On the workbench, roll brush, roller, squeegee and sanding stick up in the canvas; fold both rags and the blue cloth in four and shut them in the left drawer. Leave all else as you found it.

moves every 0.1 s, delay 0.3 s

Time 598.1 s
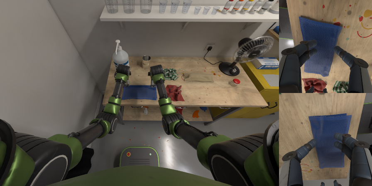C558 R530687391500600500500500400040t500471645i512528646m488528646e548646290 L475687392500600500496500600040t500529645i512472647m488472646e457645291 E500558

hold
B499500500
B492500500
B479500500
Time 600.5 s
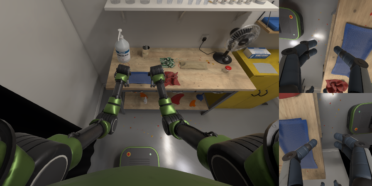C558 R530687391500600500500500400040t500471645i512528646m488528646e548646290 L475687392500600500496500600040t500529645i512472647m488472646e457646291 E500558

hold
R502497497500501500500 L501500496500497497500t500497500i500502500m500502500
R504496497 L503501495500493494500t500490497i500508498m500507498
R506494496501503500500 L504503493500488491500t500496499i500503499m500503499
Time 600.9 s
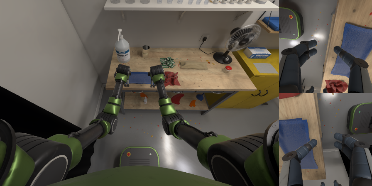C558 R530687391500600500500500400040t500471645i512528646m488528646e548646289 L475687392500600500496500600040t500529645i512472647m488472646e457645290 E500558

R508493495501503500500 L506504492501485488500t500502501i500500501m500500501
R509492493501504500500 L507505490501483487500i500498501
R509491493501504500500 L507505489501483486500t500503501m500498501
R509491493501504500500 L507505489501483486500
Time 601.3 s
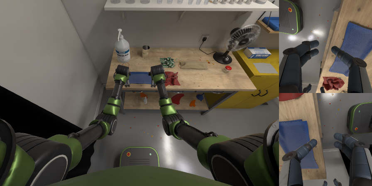C558 R532686390500600500498500400040t500471645i512528646m488528646e548646289 L476688390508600500487501599030t500523644i512476646m488476645e457646289 E500558

R509491493501504500500 L506505490501483486500
R509491493500504500500 L506505490501482486500
R509491494501504500500 L506505491501482486500
R509491494501504500500 L507506490501482486500
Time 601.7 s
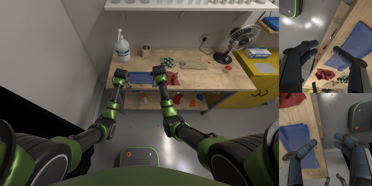C558 R535683388500600502493502400040t500471645i512528646m488528646e549648287 L479690387524597505467503594036t500527646i512475647m488474647e455649285 E500558

R509491494501504500500 L507506490501483486500
R509491494501504499500 L507506490501483485500
R509491494501504499500 L506505491501483485500
R508491493 L506505491501483485500
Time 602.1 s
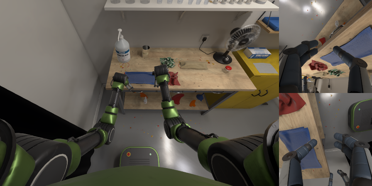C558 R538681387500600502489502401040t500471645i512528646m488528646e550648285 L481692385537592512450508586036t500527646i512475647m488474647e454651279 E500558

R508491493500503500500 L506506491501483486500
R508491493500504500500 L506506491501483486500
R509490494501504500500 L506506491501483486500
R509490494501504500500 L506506492501483486500
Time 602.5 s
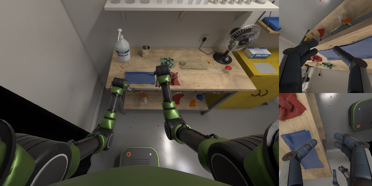C558 R541677385501600504484504401040t500471645i512528646m488528646e551649284 L484694382550583523434519573036t500527646i512475647m488474647e452654272 E500558

R508490494501504500500 L506506492501483485500
R508491494501504500500 L505506493501483485500
R508491494501504500500 L505505493501483485500
R508490494501504500500 L505506493501483486500
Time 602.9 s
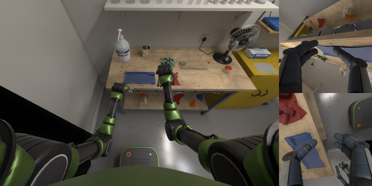C558 R544674383501600504480504402040t500471645i512528646m488528646e552650283 L487696380558574536425531558036t500527646i512475647m488474647e451656265 E500558

R508490493501504500500 L505506494502483486500
R508490493501504499500 L505507494502483486500
R508491493501504499500 L505506494501483485500
R508490494501503499500 L504506495501483485500
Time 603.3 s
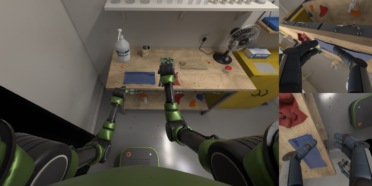C558 R547671381501600506475506403040t500471645i512528646m488528646e552650282 L489698378561562549421544542036t500527646i512475647m488474647e450657259 E500558

R507490494501503500500 L504506496501483485500
R507490494501504500500 L504506496502483485500
R507490494501504499500 L504506496502483485500
R508490494501504499500 L504506496502484485500
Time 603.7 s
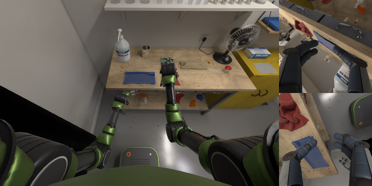C558 R550668379502600507471507405040t500471645i512528646m488528646e553651281 L490700377559551563423558527036t500527646i512475647m488474647e449658254 E500558

R508489494501503499500 L504506497501484485500
R508490494501504500500 L504506498501484485500
R507490494501504500500 L504506498501483485500
R507490494501504500500 L503506498501483484500
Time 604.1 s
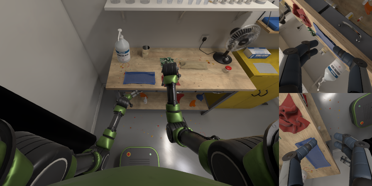C558 R552665378503600508467508406040t500471645i512528646m488528646e553651281 L491702376554540574429569514036t500527646i512475647m488474647e449658250 E500558

R507489494501503499500 L503505498501484484500
R507489494501503499500 L502506499501484485500
R507489493501504499500 L503506499501484485500
R507490494501504499500 L503506500501483485500
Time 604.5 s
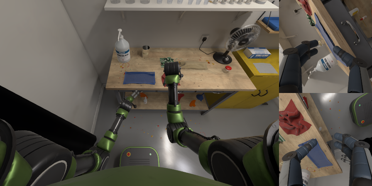C558 R555661376503600509462510408040t500471645i512528646m488528646e554651280 L493704376543529586444583501036t500527646i512475647m488474647e449658249 E500558

R507489494501504500500 L503505500501484484500
R507490494501504500500 L502505501501484484500
R507489494501504500500 L502505501501484484500
R506489494501503499500 L502506501500484484500
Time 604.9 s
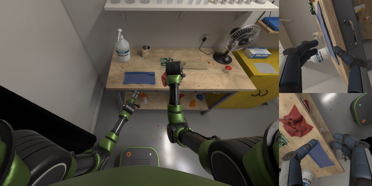C558 R558658374505599510458511410040t500471645i512528646m488528646e554651280 L493706377530521593461592492036t500527646i512475647m488474647e449658249 E500558

R506489494501503499500 L503505501500484485500
R506490494501503499500 L502505501500486486500
R505491495501503500500 L502504501501487488500
R504493496501502500500 L501503500501490490500
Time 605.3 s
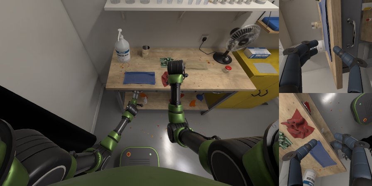C558 R560654373506599511454513412040t500471645i512528646m488528646e554651281 L494708377515516598481597487036t500527646i512475647m488474647e450658251 E500558

R503494497501502500500 L501502500500493493500
L500500500500496496500
L500500499
hold
